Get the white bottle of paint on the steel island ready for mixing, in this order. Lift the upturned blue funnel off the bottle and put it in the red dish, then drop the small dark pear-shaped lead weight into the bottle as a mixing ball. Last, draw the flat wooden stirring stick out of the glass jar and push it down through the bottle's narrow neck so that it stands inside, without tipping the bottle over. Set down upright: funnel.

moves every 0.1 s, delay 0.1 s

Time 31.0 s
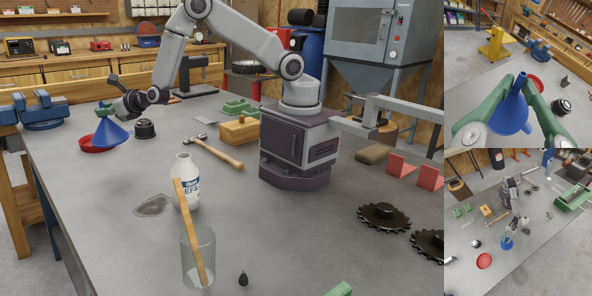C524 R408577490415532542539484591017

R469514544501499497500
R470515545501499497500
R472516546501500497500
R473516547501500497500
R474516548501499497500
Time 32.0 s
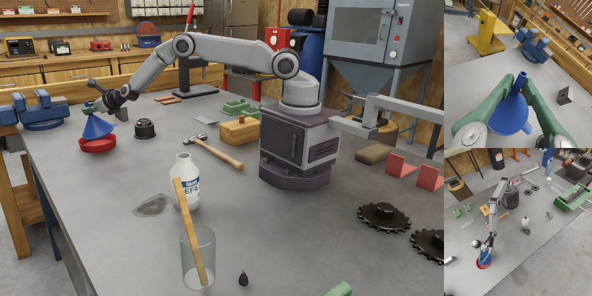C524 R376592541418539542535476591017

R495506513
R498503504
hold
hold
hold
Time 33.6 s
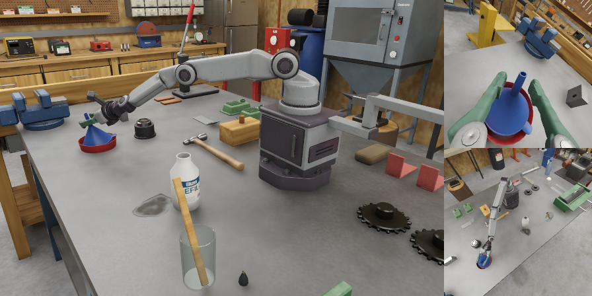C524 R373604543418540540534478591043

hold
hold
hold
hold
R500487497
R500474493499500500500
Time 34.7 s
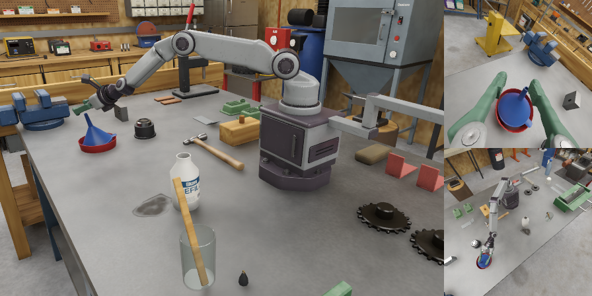C524 R376586525416541534528480594043

R513491447499493499500
R515491448499493499500
R517491447498493500500
R519492448498493500500
R521492449499492499500
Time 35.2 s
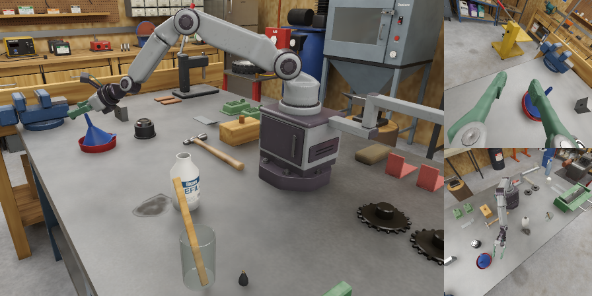C524 R384581500412542523517482597043

R523491450499492499500
R524491451499492499500
R526491452499492499500
R528491453499492499500
R530491454498492499500
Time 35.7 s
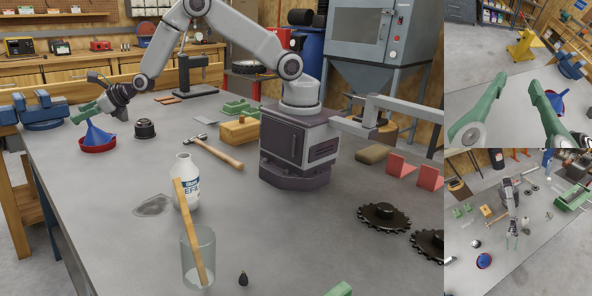C524 R400576472411544508501484599043

R531491455499492499500
R533491457499492499500
R534491458499492499500
R535491458499491499500
R536492458499491498500
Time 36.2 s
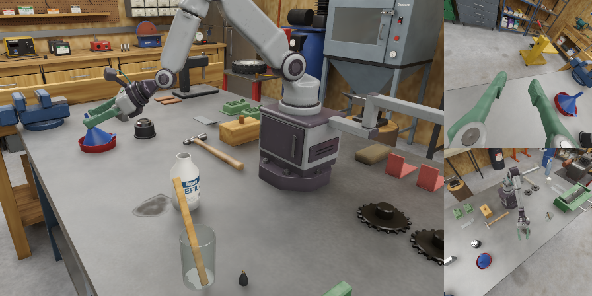C524 R418571449411546493486486598043

R537493458499491498500
R537494459499490499500
R538494460499490499500
R539495460499490499500
R539496461499489498500
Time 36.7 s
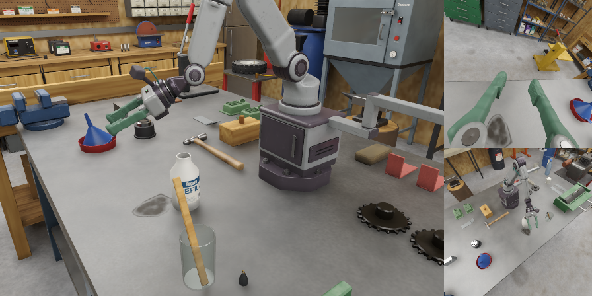C524 R437567429414547479470488595043

R540496461499489498500
R541497462499489498500
R542498463499489499500
R542499463499489499500
R543499464499488498500
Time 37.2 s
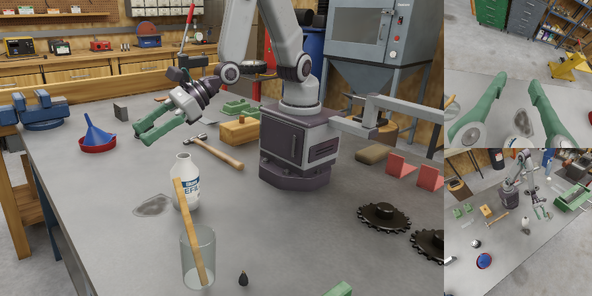C524 R462565407422549460450491586043

R544500465499488498500
R545501467499488498500
R546503468500488498500
R547507471500488498500
R547514473500488498500
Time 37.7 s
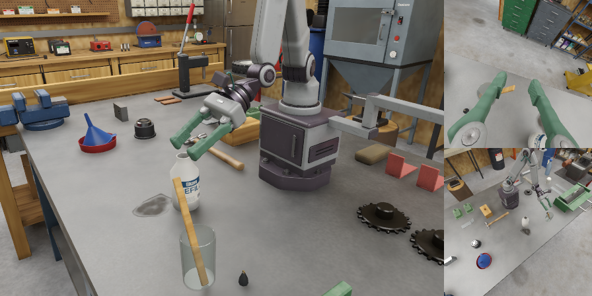C524 R487567390434551444433493573043

R546520475499488497500
R541528478500490497500
R536536481500492497500
R528543484500494497500
R521549487500495497500
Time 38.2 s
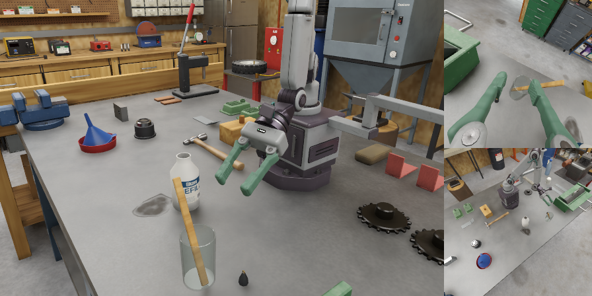C524 R508583379447554435421496562043

R512552489500497498500
R506553491500499498500
R501552492500500498500
R498549494500500498500
R498539496
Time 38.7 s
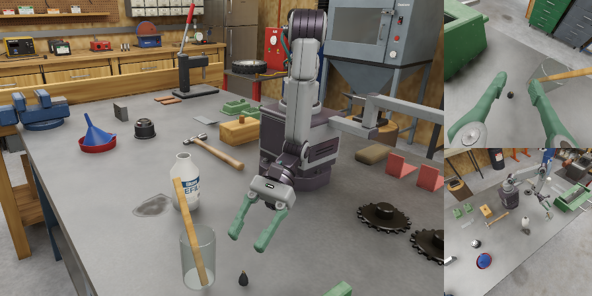C524 R511611374450555433420499560043

R498527497500501499500
R499514498
hold
hold
hold
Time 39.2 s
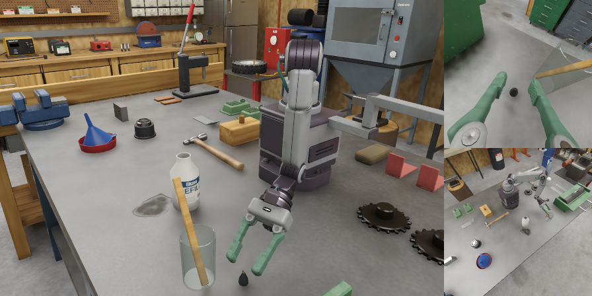C524 R510619374450555434420500560043

R500510501
R500521501
R500522501
R500517501501500499500
R500510500
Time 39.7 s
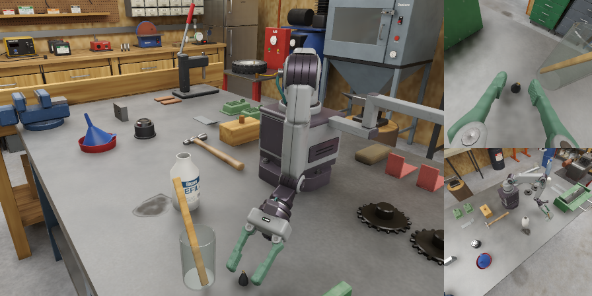C524 R510627374450556434420500561043

hold
hold
R500500500500499500467
hold
hold
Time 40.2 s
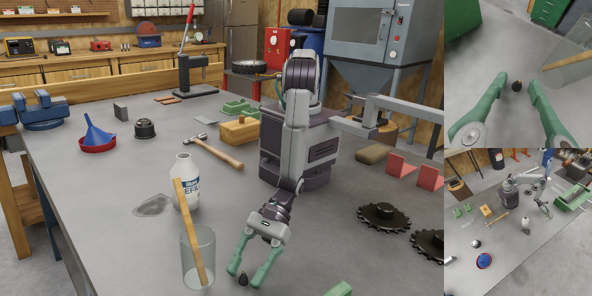C524 R510628374451557434420500560026

hold
hold
hold
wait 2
R501487501500502500500
R501472503500504500500
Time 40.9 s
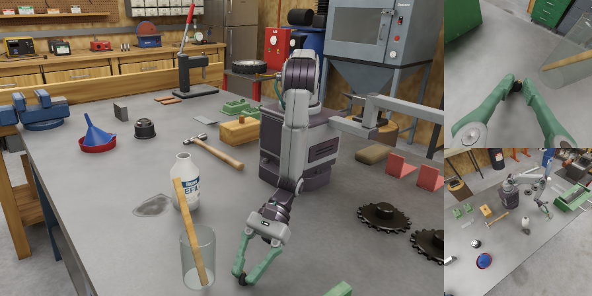C524 R510626374450556434420500561016

R502461511500506500500
R501456519501508500500
R490459527501512499500
R476466533500516499500
R467473537500518500500
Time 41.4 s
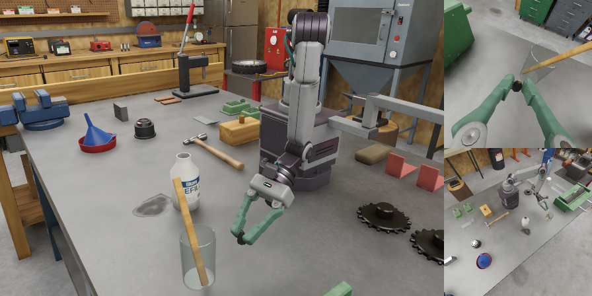C524 R506605385440558445433501574016

R465477538501519500500
R465479539501520500500
R467481540501520500500
R470483541500519500500
R472484542500519499500
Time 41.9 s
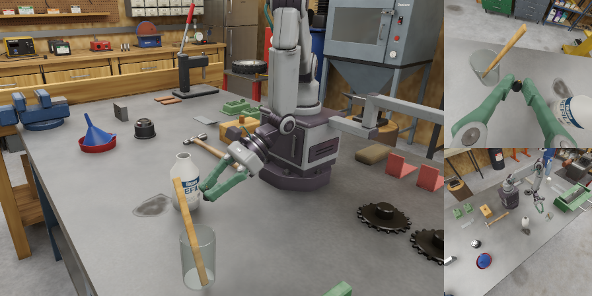C524 R490595404426559467459500591016

R474485543501520499500
R478487544501520500500
R481490545500519500500
R484492546500519499500
R488494545501519499500
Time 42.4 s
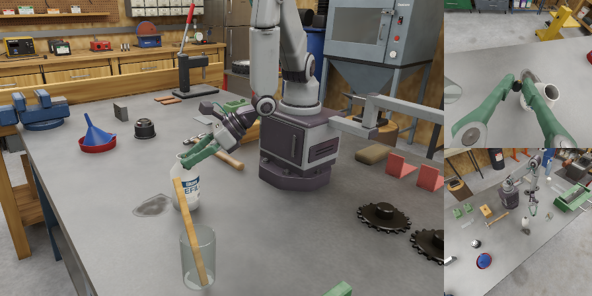C524 R476588430421561497497501600016

R492496543501518500500
R495498534500514500500
R498499524500510500500
R500500512
R500500504
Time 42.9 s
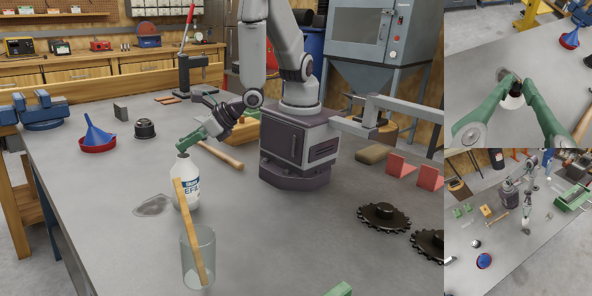C524 R474587445422561515519500598016

R499500500500501500500
hold
R500500499500500500500
hold
R500503500
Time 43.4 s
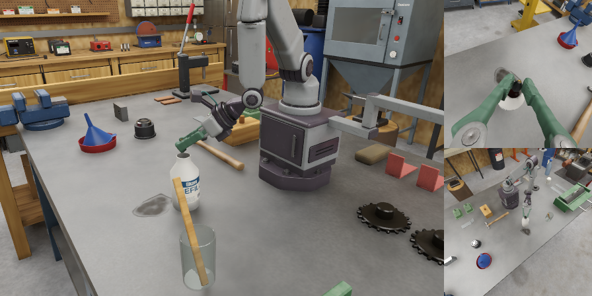C524 R474587446422561516520500598016

R500506500500499500500
R500507499
R500506499500499499526
hold
R500501500500500500500
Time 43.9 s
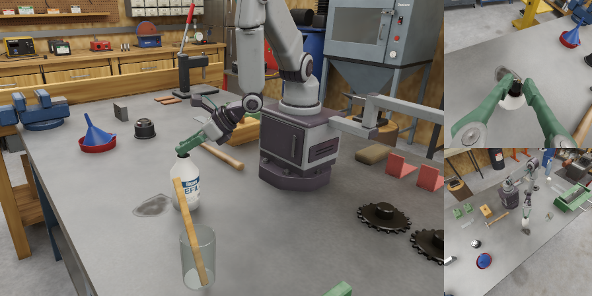C524 R474589445423562515519500598026

R500500500
hold
hold
hold
hold
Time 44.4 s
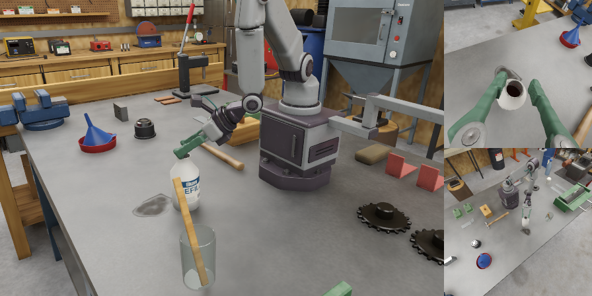C524 R474590445422561515519500598042

hold
hold
hold
hold
hold
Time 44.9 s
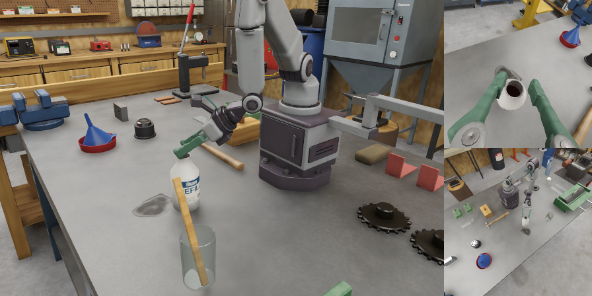C524 R474590445422561515519500598042

R498490494497497500503
R497481485494493500506
R495480470492489500500
R494485457490486499503
R495487450489484499500
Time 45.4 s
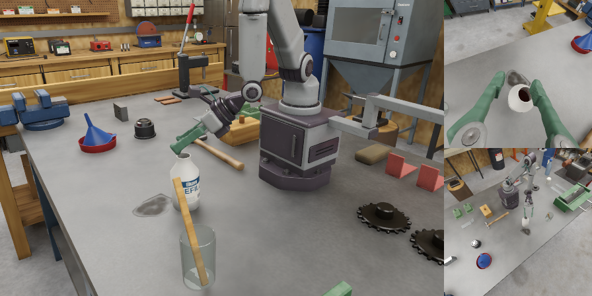C524 R472583436422562500507509599051

R497488448489484499503
R500489446490483499500
R503489444490483498503
R507489445489484497500
R509489448490484497500
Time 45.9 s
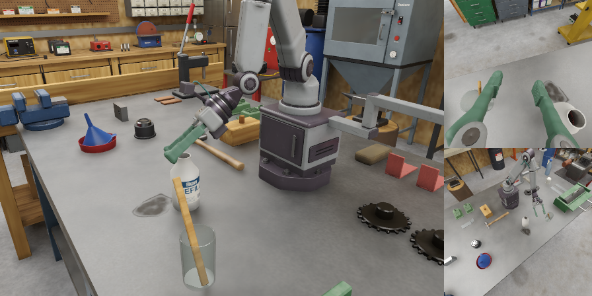C524 R473576405430561463477530593057

R509491459492487498500
R507494471494491498500
R504498484
hold
hold
